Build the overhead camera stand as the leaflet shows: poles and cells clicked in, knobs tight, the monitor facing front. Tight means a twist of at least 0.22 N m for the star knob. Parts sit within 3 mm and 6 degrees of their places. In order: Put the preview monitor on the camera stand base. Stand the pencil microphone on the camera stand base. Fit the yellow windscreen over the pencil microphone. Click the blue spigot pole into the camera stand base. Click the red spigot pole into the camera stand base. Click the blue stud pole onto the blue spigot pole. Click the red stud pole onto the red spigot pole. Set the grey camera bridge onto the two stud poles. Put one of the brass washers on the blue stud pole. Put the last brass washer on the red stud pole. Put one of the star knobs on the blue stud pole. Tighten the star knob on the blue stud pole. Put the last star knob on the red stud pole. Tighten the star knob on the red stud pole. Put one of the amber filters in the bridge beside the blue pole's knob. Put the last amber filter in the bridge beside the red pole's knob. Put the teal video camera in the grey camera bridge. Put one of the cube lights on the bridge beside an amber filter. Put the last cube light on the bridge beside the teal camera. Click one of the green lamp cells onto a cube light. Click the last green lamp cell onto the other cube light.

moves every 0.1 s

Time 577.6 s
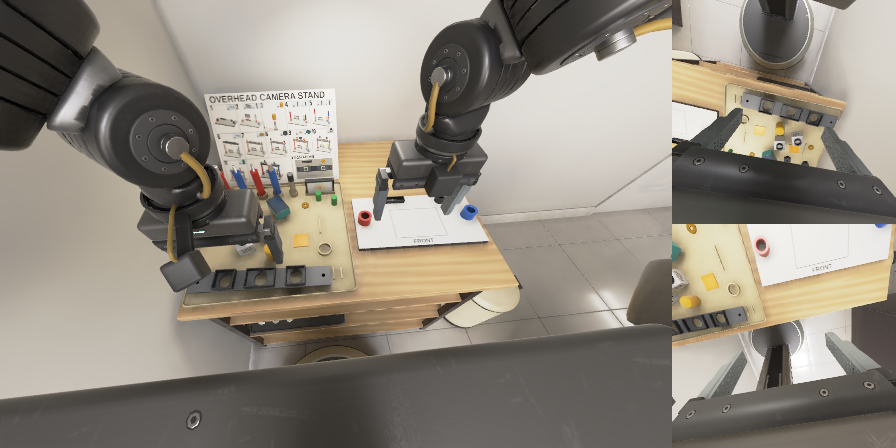C554 R532577311500600500599500510110e594498316 L463580289500600500401500489110e421465266 E494554

hold
R500499500 L500498500
R500495500e500495500 L500495500e500495500
R500489500e500489500 L500490500e500489501
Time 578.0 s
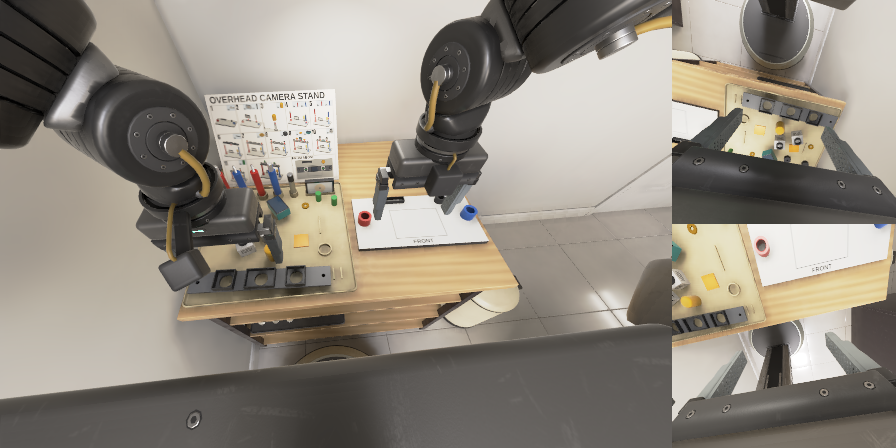C554 R532577311500600500599500510110e594498316 L463579289500600500401500489110e421465265 E494554

R500484500e500484501 L500484500e501483501
R500480500e500480500 L500480499e500480500
R500475499e500477499 L500475500e498478497
R500472499e501475497 L500473500e497477495
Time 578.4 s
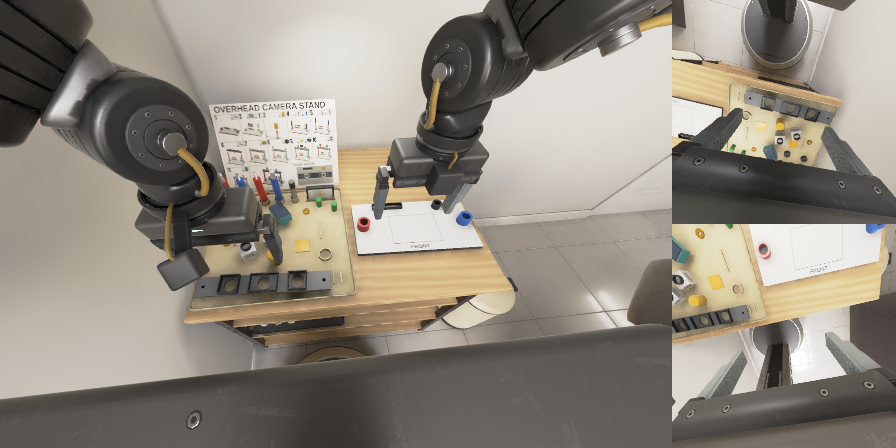C554 R532576311500600500599500510110e594499316 L463578289500600500401500489110e421466265 E494554

R500475500e501477498 L500475500e498478497
R500478500e500479500 L500478499e499479500
R500479500e500479500 L500479500e500479501
R500480500e500479501 L500480500e501478501
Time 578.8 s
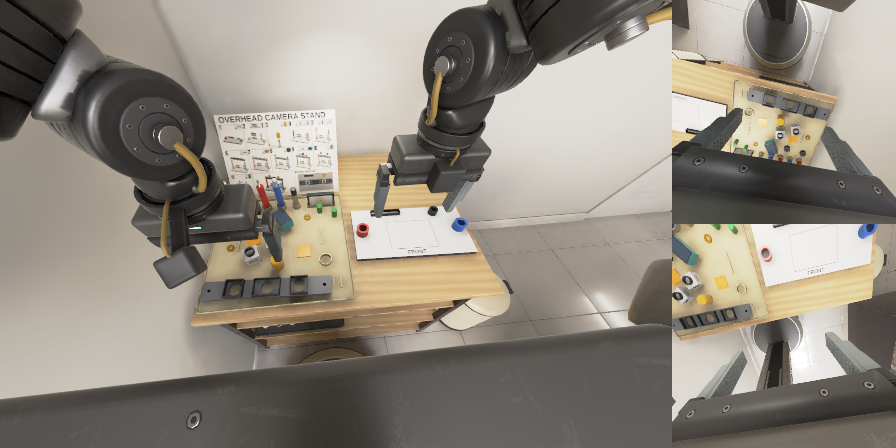C554 R532575311500600500599500510110e594498315 L463578289500600500401500489110e420465264 E494554

R500479500e500478500 L500479500e501478501
R500478500e500478500 L500478500e500478500
R500478500e500478500 L500478500e500479500
R500478500e500479500 L500478500e500479500
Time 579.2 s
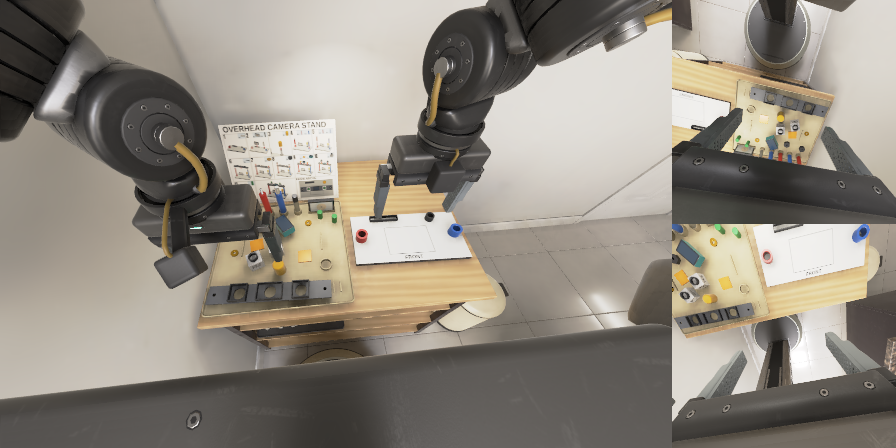C554 R532576311500600500599500511110e594498315 L463578289500600500401500489110e421465264 E494554

R500479500e500479500 L500479500e500478501
R500478500e500478500 L500478500e500478500
R500478500e500478500 L500478499e500478500
R500477500e500478500 L500478500e500478500
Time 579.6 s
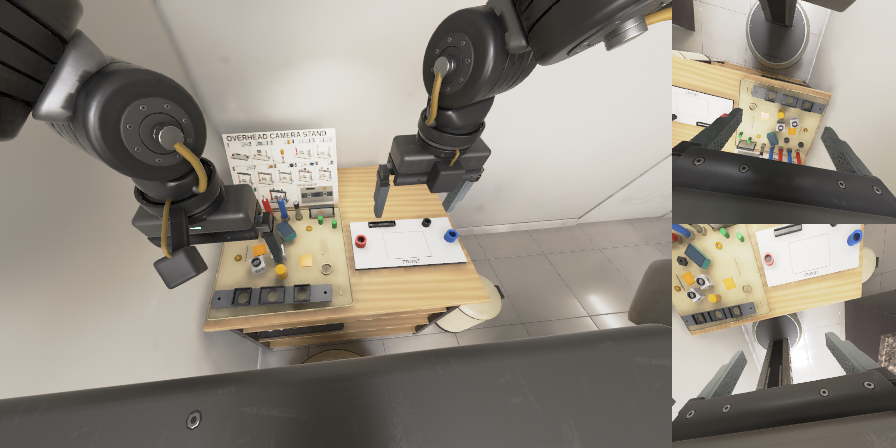C554 R532575311500600500599500510110e594498315 L463578289500600500401500489110e420465264 E494554

R500478499e500478500 L500478500e500478500
R500480499e500479500 L500479500e501479501
R500479500e500479500 L500479500e500478500
R500479500e500479501 L500480500e500479501
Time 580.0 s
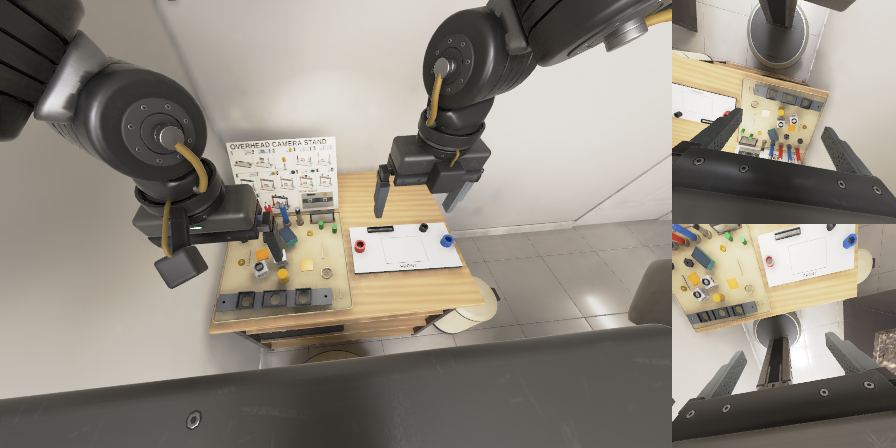C554 R532575311500600500599500510110e594498315 L463578289500600500401500489110e421465264 E494554

R500479500e500479500 L500479500e500479501
R500479500e500479500 L500479500e500478500
R500480500e499479501 L500480500e501479501
R500484500e499482503 L500484499e503480505
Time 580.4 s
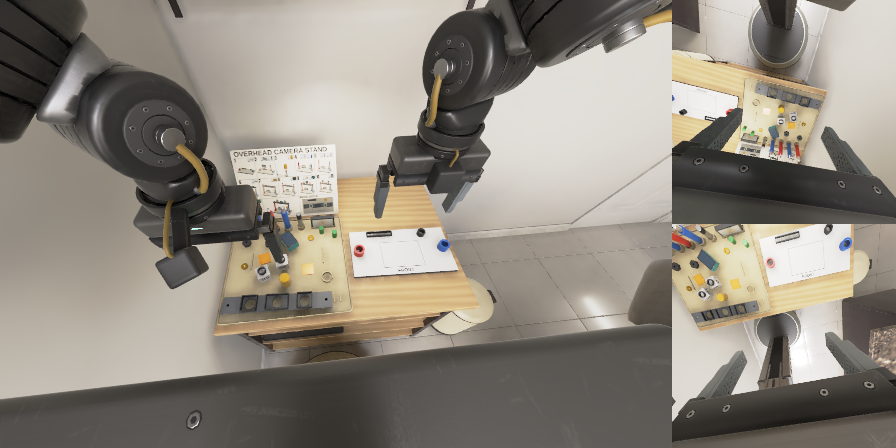C554 R532576311500600500599500510110e594498315 L463578289500600500401500489110e421465264 E494554

R500490500e499487503 L500490499e503485505
L500496500
R500499500
hold
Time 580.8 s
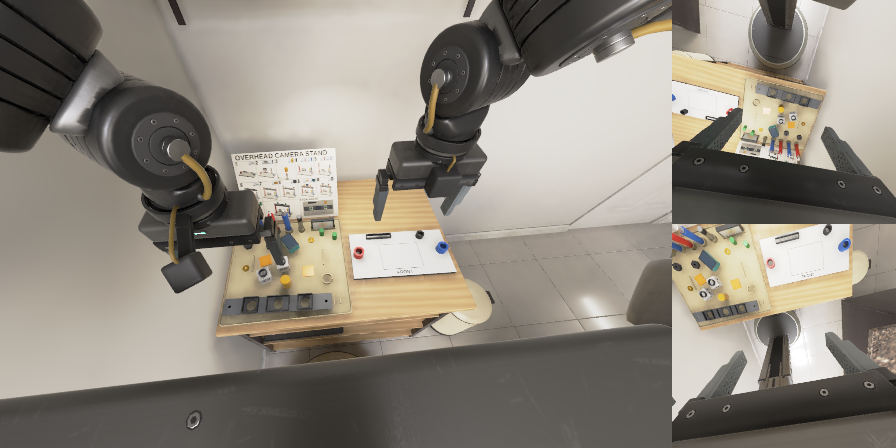C554 R532577311500600500599500510110e594498316 L463580289500600500401500489110e422465266 E494554

hold
hold
L500499500
hold
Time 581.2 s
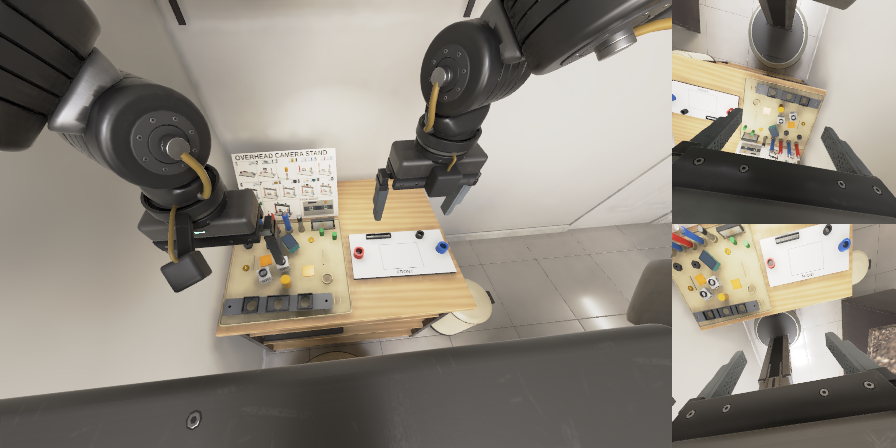C554 R532577311500600500599500510110e594498316 L463580289500600500401500489110e422465266 E494554

hold
hold
hold
hold
B500500497
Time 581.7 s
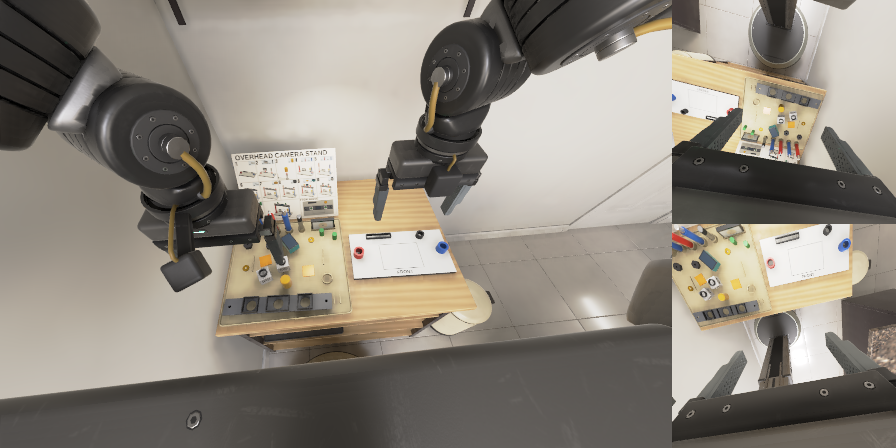C554 R532577311500600500599500510110e594498316 L463580289500600500401500489110e421465266 E494554

B500500492
B500500485
B500500479
B500500472
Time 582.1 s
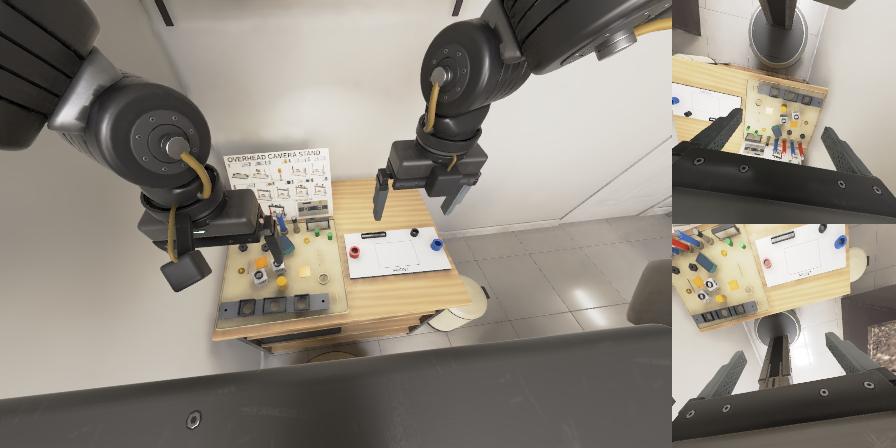C554 R532577311500600500599500510110e594498316 L463580289500600500401500489110e422465266 E494554

B500500466
B500500461
B500500456
R501500500 B500500451
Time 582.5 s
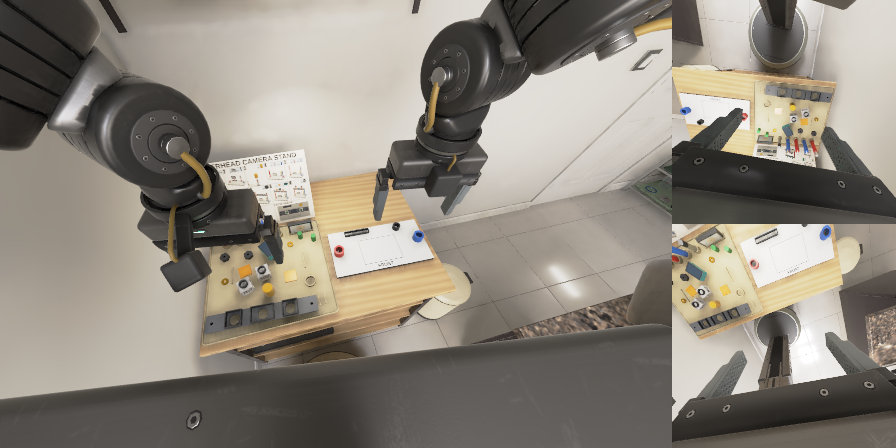C554 R532577311500600500599500510110e594498316 L463580289500600500401500489110e422465266 E494554

B500500445
L501500500 B500500440
R501500499 B500500436
B500500433
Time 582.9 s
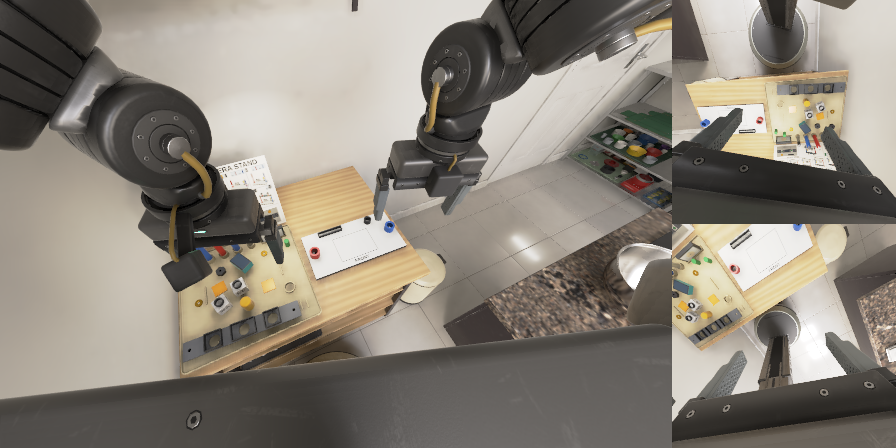C554 R533577311500600500599500510110e594498316 L463580289500600500401500489110e422465266 E494554

B500500428
B500500426
B500500423
B500500421
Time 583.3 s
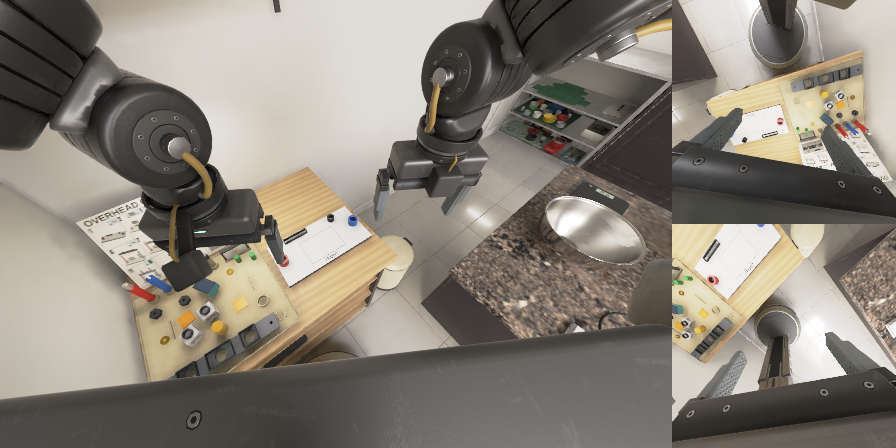C554 R533577311500600500599500510110e594498316 L463580289500600500401500489110e422465266 E494554

B500500419
B500500417
R501499499 B500500417
B500500416
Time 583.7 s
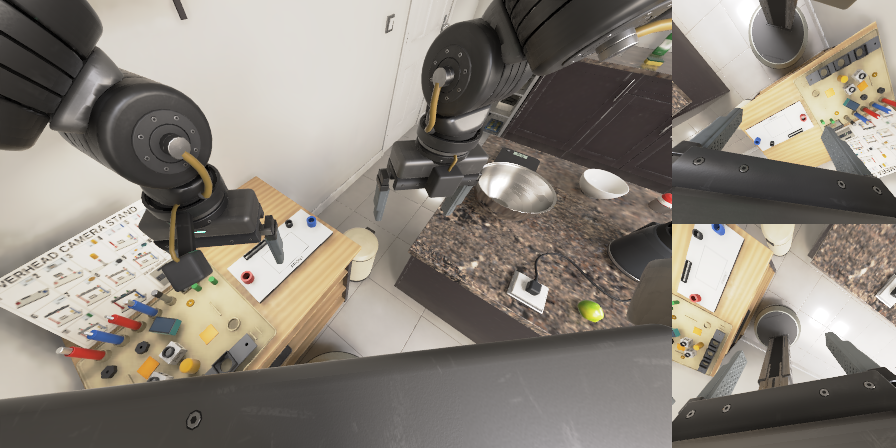C554 R533577311500600500599500510110e594498316 L463580289500600500401500489110e422465266 E494554

B500500415
B500500416
B500500419
B500500419
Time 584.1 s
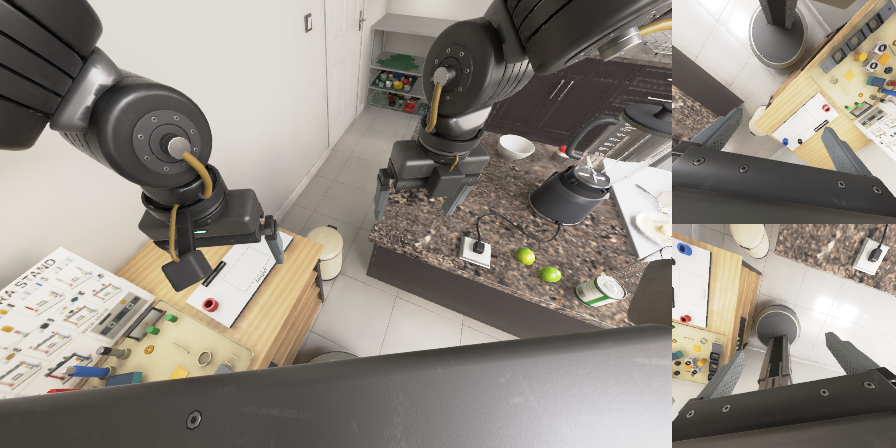C554 R533577311500600500599500510110e594498316 L463580289500600500401500489110e422465266 E494554

B500500422
B500500423
B500500427
B500500430
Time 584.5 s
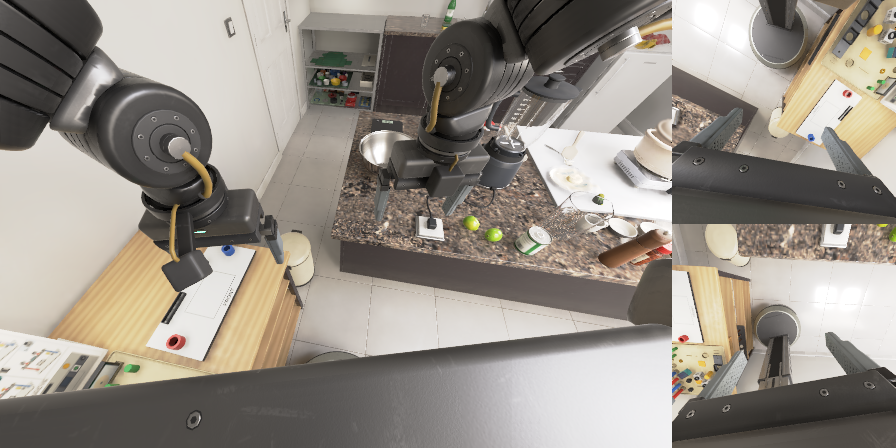C554 R533577311500600500599500510110e594498316 L463580289500600500401500489110e422465266 E494554

B500500434
R499500500 B500500438
B500500443
B500500448
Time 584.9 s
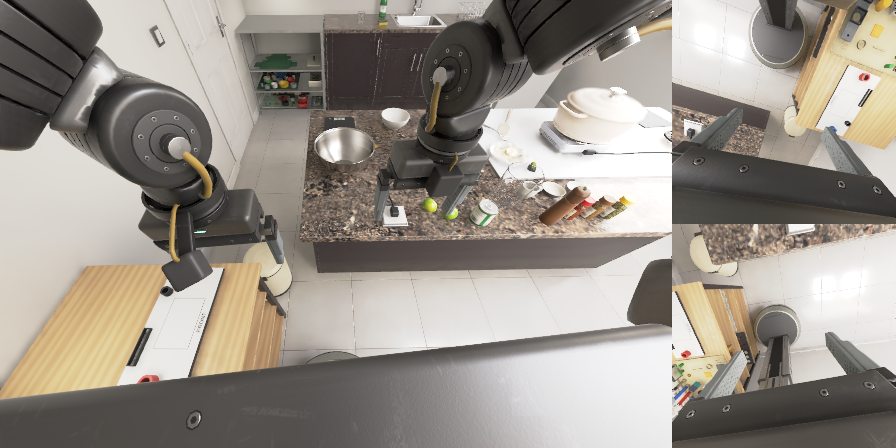C554 R532577311500600500599500510110e594498316 L463580289500600500401500489110e421465266 E494554

B500500453
B500500458
B500500463
B500500470
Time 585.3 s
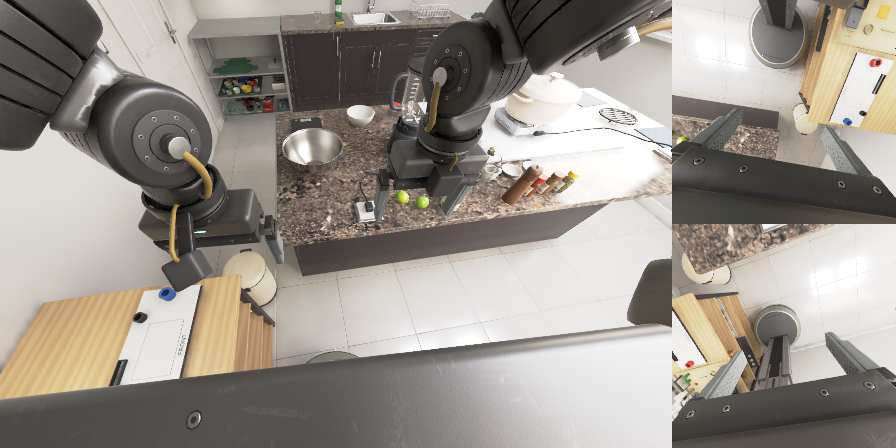C554 R532577311500600500599500510110e594498316 L463580289500600500401500489110e421465266 E494554

R499500500 B500500476
B500500482
B500500488
B500500494
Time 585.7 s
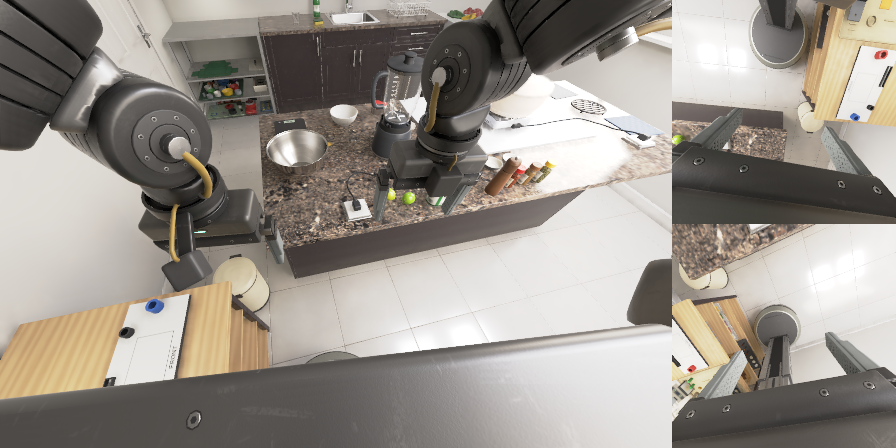C554 R532577311500600500599500510110e594498316 L463580289500600500401500489110e421465266 E494554

R499500500 L499500499 B506500498
B519500500
L499500503 B534500501
B545500501
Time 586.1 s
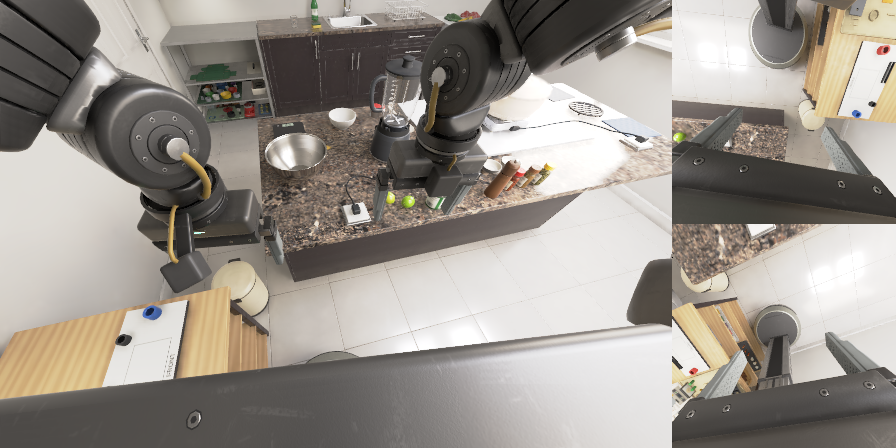C554 R532577312500600501599500510110e594498319 L463579289500600501401500489110e421465269 E494554

B552500500
B553500500
L500500500 B548500500
B537500500
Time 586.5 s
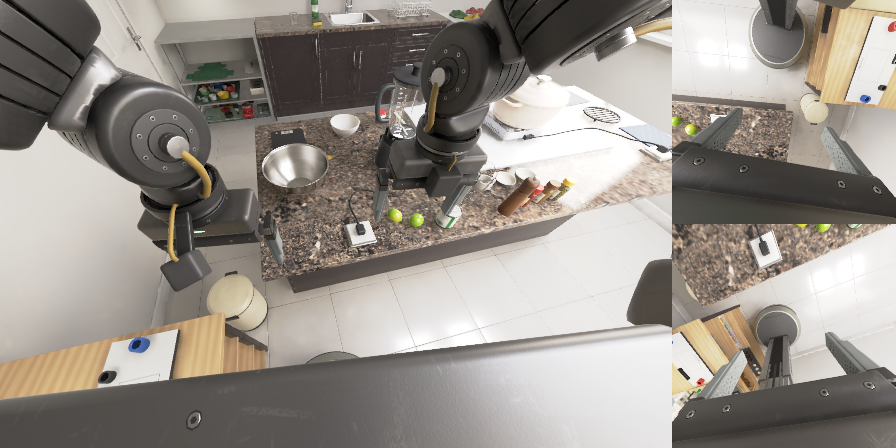C554 R532578311500600499599500510110e594498314 L463580288500600499401500489110e422465263 E494554

B523500500
B508500502
B500500507
R500498495 B499500517
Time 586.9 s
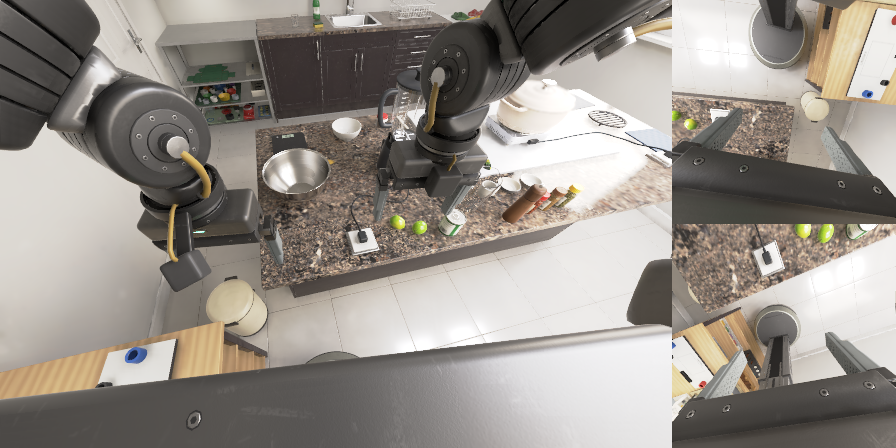C554 R532577311500600500599500510110e594498316 L463580289500600500401500489110e421465265 E494554

B500500527
Le510495491 B500500537
R497501504 Le514493488 B500500546
Le513494489 B500500554
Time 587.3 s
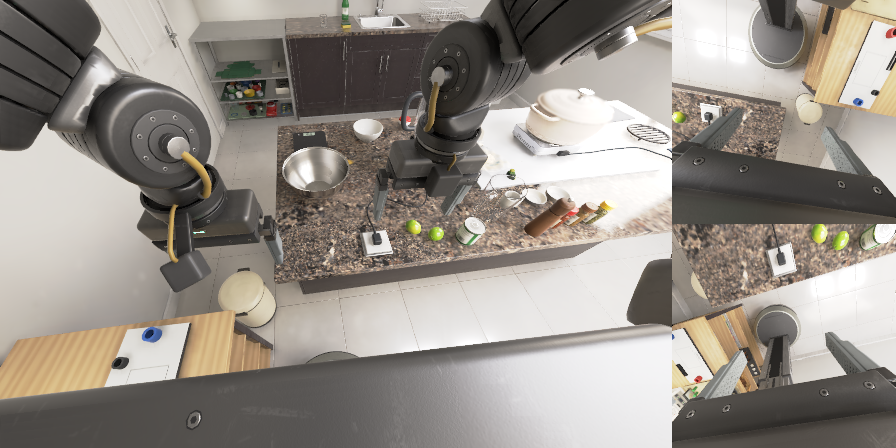C554 R532577311500600500599500510110e594498315 L463580289500600500401500489110e424463262 E494554

L499499497e509496492 B500500560
Le509497492 B499500566
Le508497493 B499500571
Le508498494 B500500575
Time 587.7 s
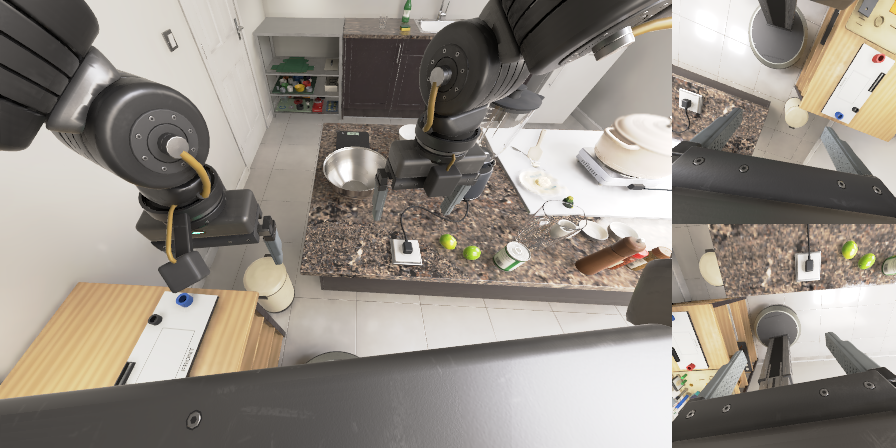C554 R532577311500600500599500510110e593498317 L463579289500600500401500489110e428462260 E494554

B501500578
Le506499496 B500500579
B500500578
B500500576
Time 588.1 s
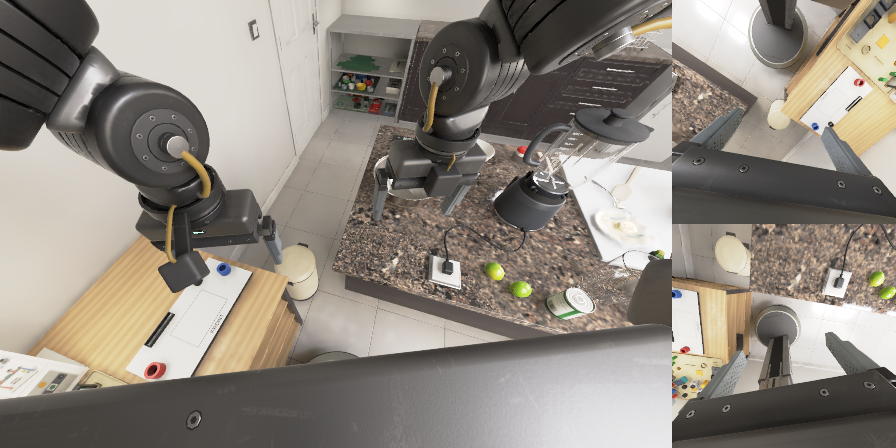C554 R532577311500600500599500510110e594498316 L463579288500600500401500489110e430461257 E494554

B500500575
B500500572
B500500566
Le494502504 B500500560
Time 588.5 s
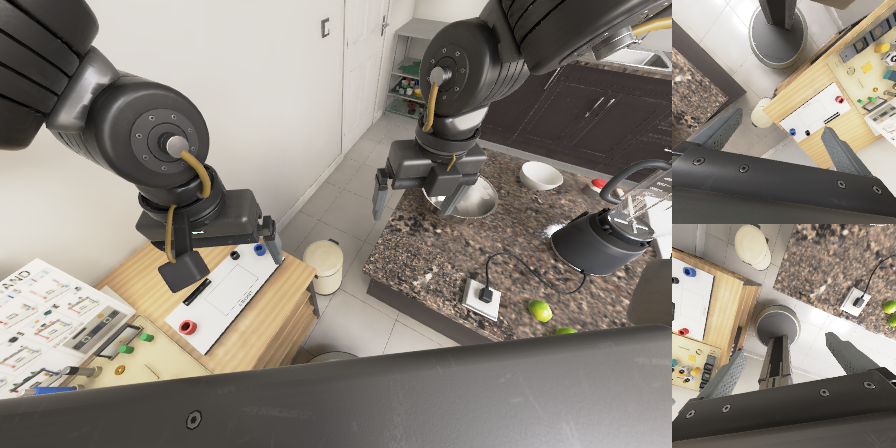C554 R532577311500600500599500510110e594498316 L463579289500600500401500489110e431461258 E494554

Le491503507 B500500553
Le491503508 B500500545
Le492503507 B500500536
Le491504508 B500500527
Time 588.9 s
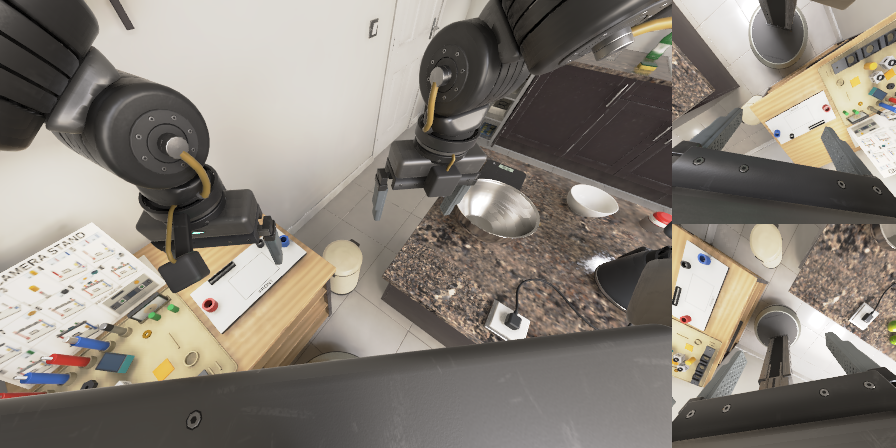C554 R532577311500600500599500510110e594498316 L463580289500600500401500489110e427462261 E494554

L502500500e490504508 B500500517
R502500500 Le483508515 B500500507
hold
hold
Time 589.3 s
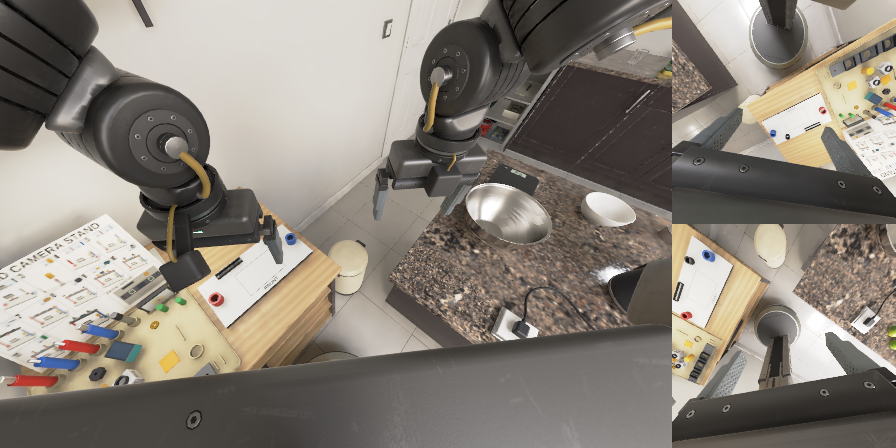C554 R532577311500600500599500510110e594498316 L463579289500600500401500489110e421465266 E494554

hold
hold
E501500
E514499
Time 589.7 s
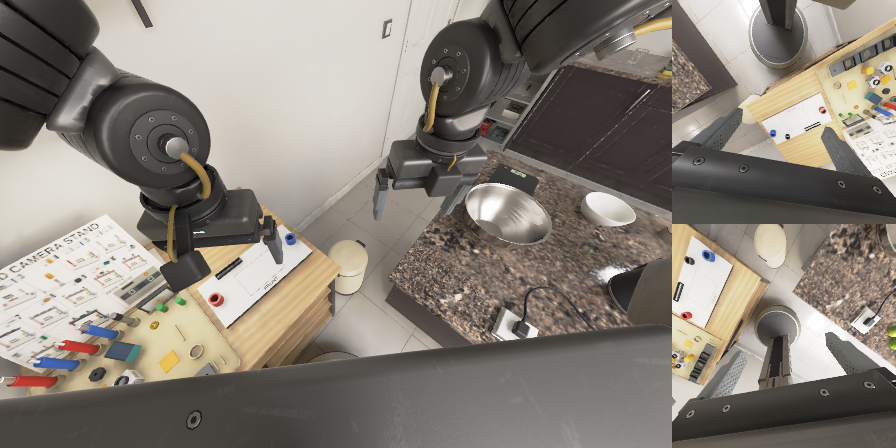C554 R532577311500600500599500510110e594498316 L463579289500600500401500489110e421465266 E494554

E540497
E573494
E604491
E627489
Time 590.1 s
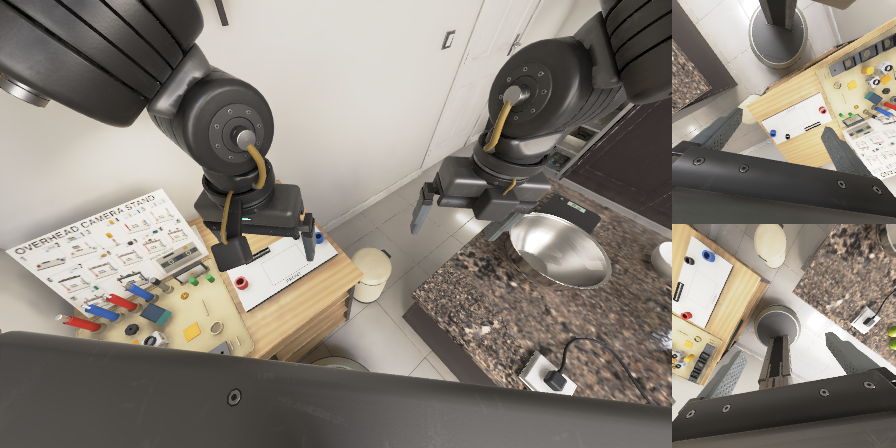C553 R552578300500600500599500484110e612498289 L479580296500600500401500515110e433465284 E509553

E640488
E640488
E628489
E604492
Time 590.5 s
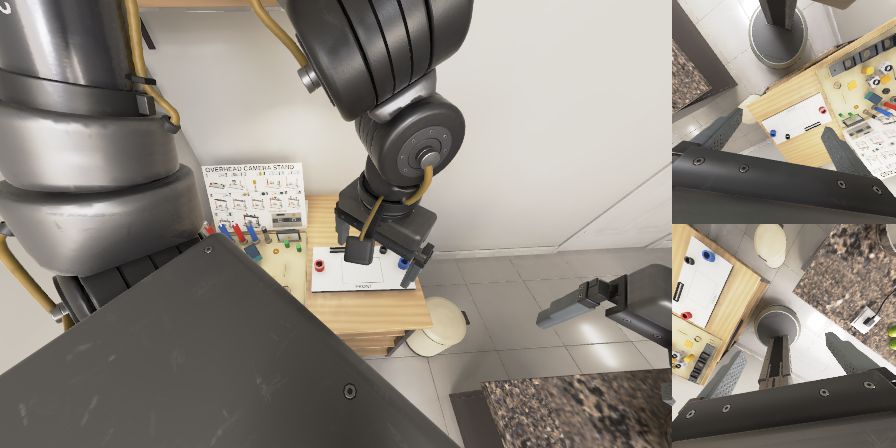C550 R581579258500600500573500431110e625499215 L519581296500600500427500569110e475466313 E544550

E570494
hold
hold
hold
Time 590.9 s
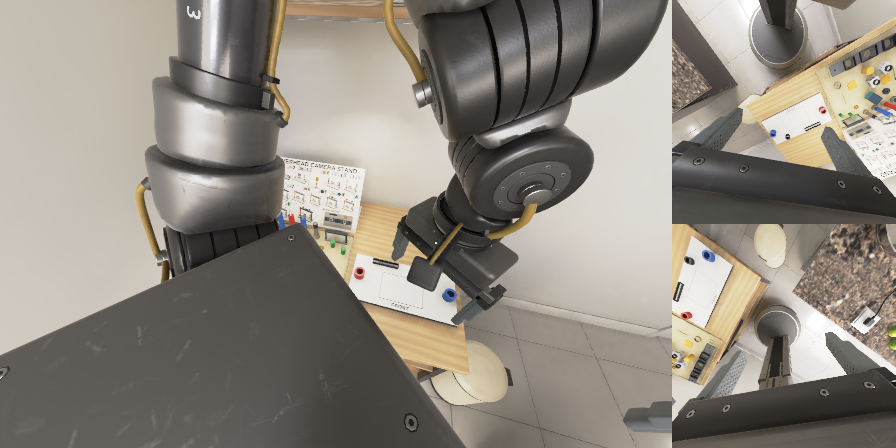C549 R585579238500600500554500416110e618500185 L534581290500600500446500584110e495466316 E557549

hold
hold
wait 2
L500495501500498500500
L500493504500495500500e494502511
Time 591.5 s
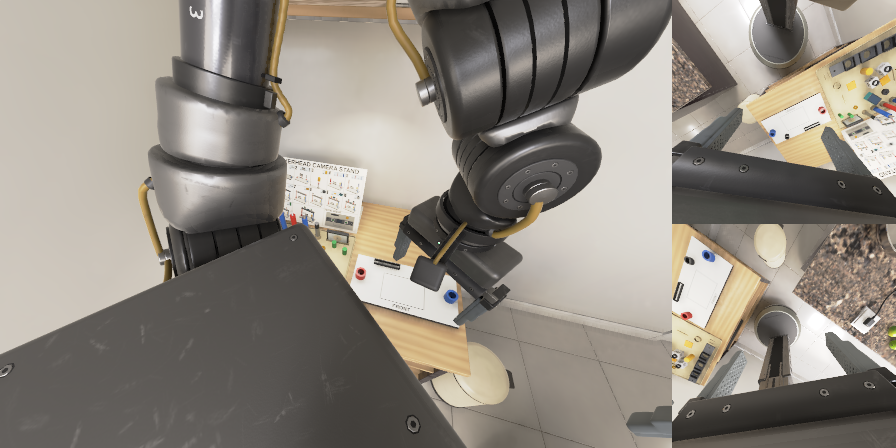C549 R585579238500600500554500416110e617500185 L534580290500600500445500583110e494466316 E558549

L501501508499490501500e504509521
L501514512499485501500e516515527
L502523515499482502500e519511513
L503525516499481502500e516501488
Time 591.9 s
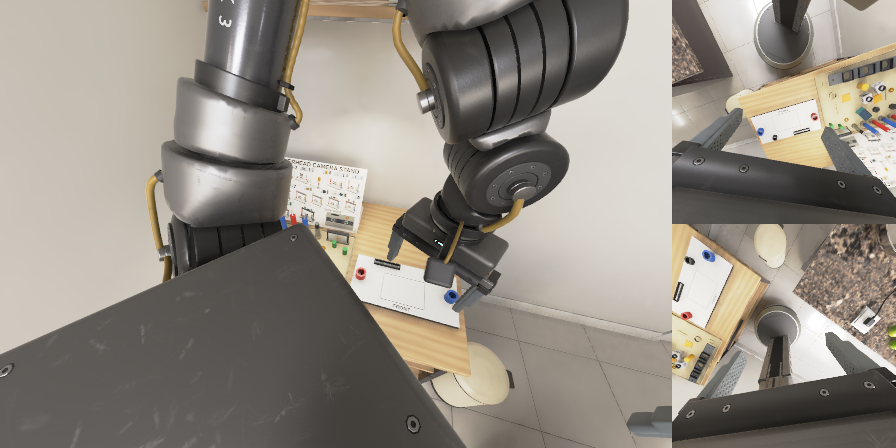C549 R585579237500600500554500416110e617500184 L535586294498600498428500570110e499470324 E558549

L503525516499480501500e516498481
L502523514499479501500e518506500
L501524513498480501500e519519525
L501525516498480500500e517527541
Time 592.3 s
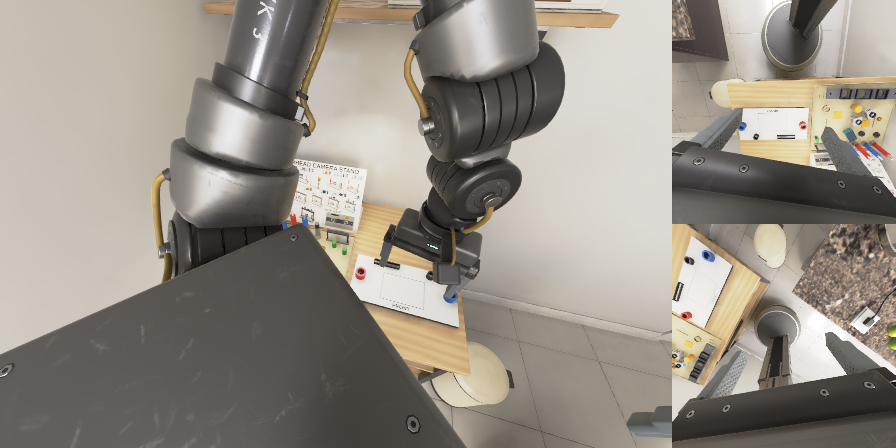C548 R585579238500600500554500416110e617500186 L536596301497600495411500546110e506474326 E558549

L501525519498480500500e513531545
L501524519498480501500e509534546
L501523517498480501500e505537545
L500522515499480500500e501538544
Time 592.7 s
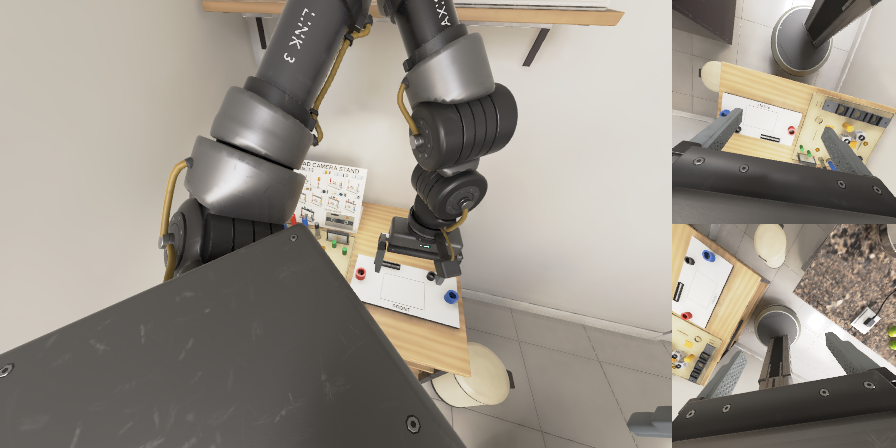C549 R585579237500600500554500416110e617500184 L536606308498600491402500519110e510488343 E558549

L499521515499480500500e498539541
L498521517498480500500e493540540
L498521519498481499500e489541538
L497522520498481499500e485542536
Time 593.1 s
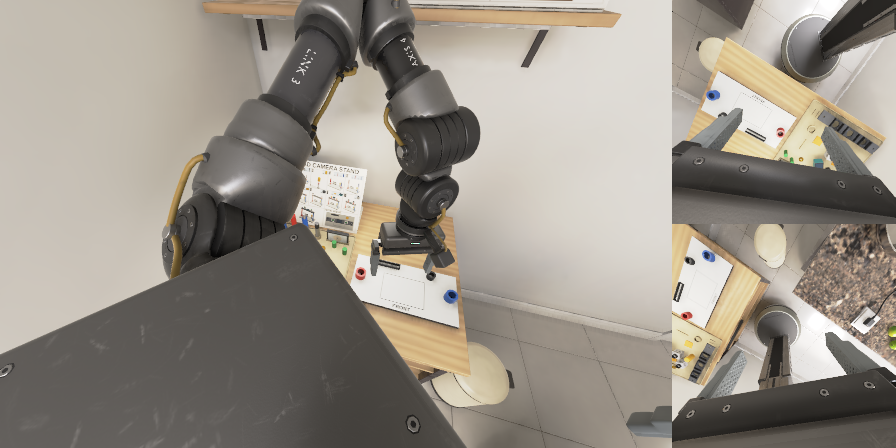C549 R585579238500600500554500416110e617500185 L536615315501599488400500491110e507504360 E558549

L496521520498480500500e482542532
L496519519498480500500e478542530
L495518519499480499500e475542527
L494518520499480499500e474536522
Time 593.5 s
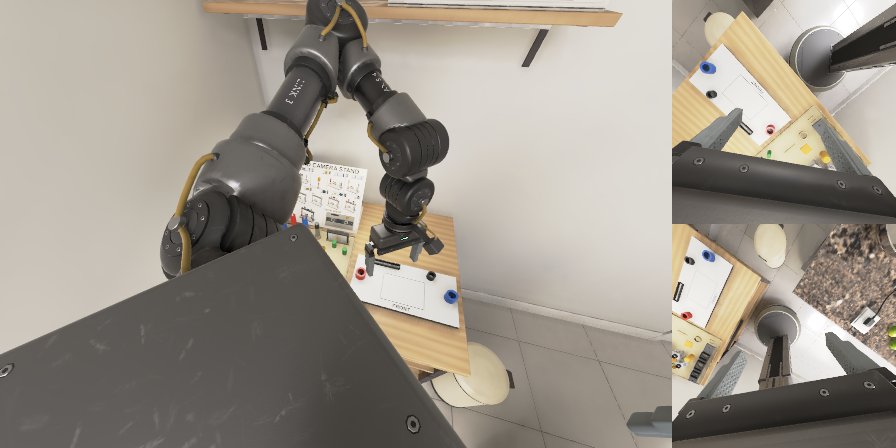C549 R585579238500600500554500416110e617500185 L534623323505599487407500463110e498522373 E558549

L494518521499480499500e472530519
L494518522498480499500e470530516
L492517522498480499500e467527514
L492516523499480499500
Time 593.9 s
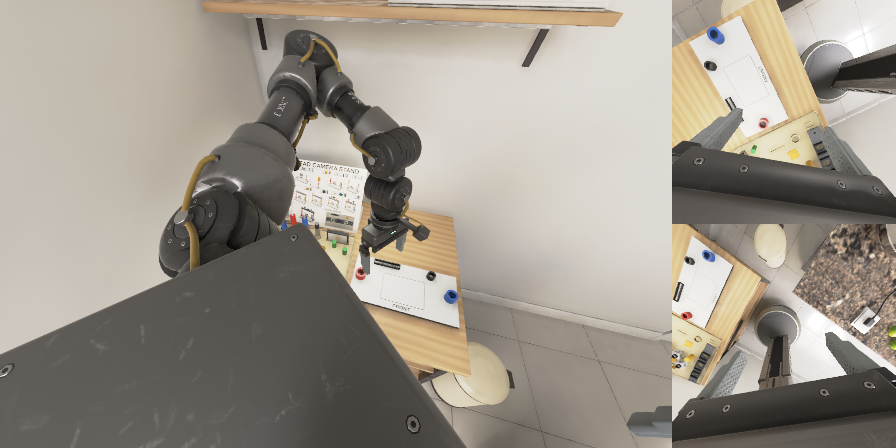C549 R585579237500600500554500416110e617500184 L531630332511598486422500438110e486534380 E558549

L492516523499480498500
L492517522499480498500e468525507
L492516523499480498500e468524505
L492516523499481499500
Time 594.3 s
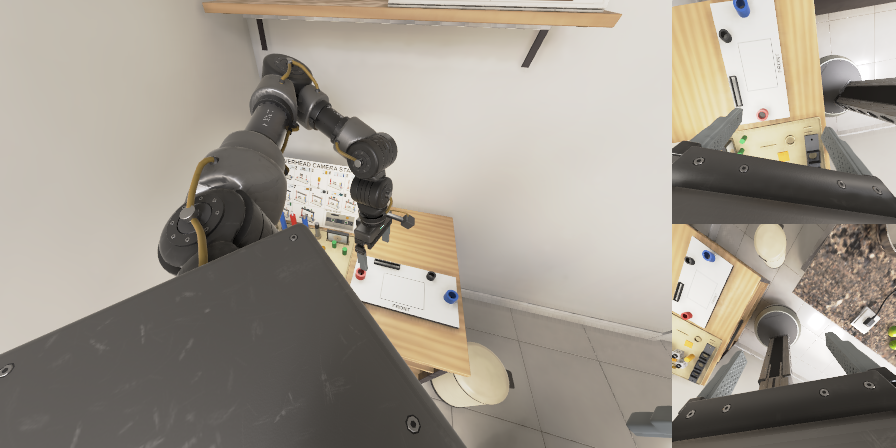C549 R585579238500600500554500416110e617500185 L528637342516598488443500418110e473543383 E558549

L492517524499481498500
L492517523499480498500
L492516523500480498500
L492516523500480498500
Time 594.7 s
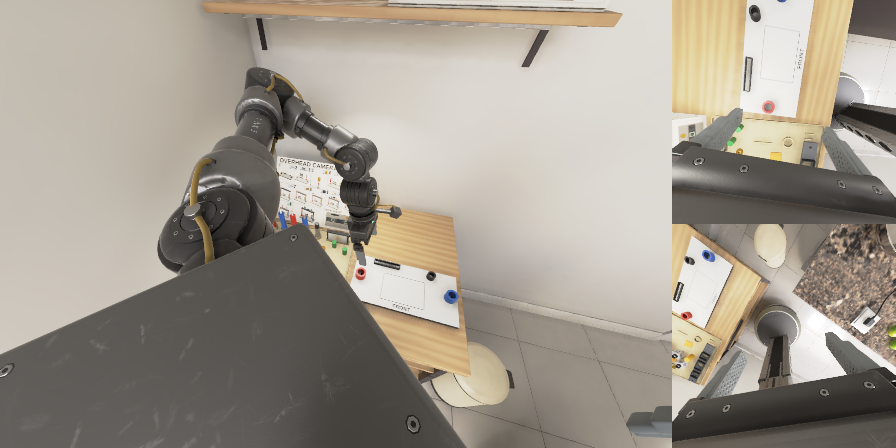C549 R585579237500600500554500416110e617500185 L524644352521597493468500405110e462549383 E558549

L492516523500480498500
L492516524500480498500e477515497
L492516524500480498500
L491517525500480498500
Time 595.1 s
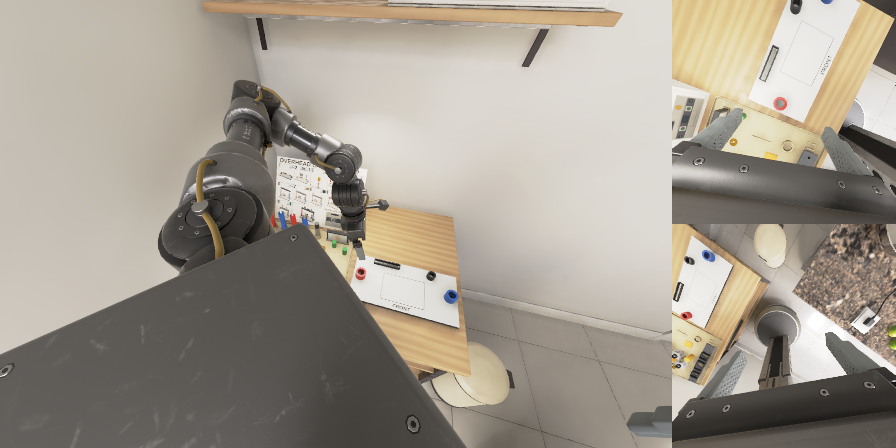C549 R585579237500600500554500416110e617500184 L521651362525597499496500400110e453555382 E558549

L492516524500480497500
L492516523500480497500
L491517524501480498500
L491517524501480498500
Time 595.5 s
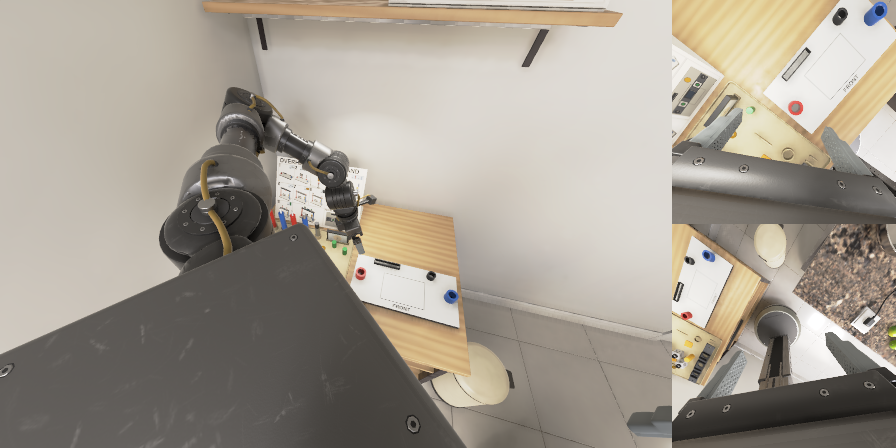C549 R585579238500600500554500416110e617500185 L517658372528596507524500403110e448558381 E558549

L491516524501480498500
L491516524501480498500
L491516524501480498500
L491516524501480498500
